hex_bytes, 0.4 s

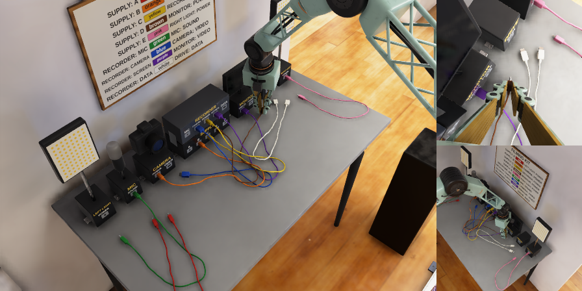R 126 1115 1217, 6 98 17, 94 0 -34, 12. Base. Camera 1168, -3 74 67, 100 4 0

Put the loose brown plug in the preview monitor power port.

81E7F37EA89B7E9476FFF800800800
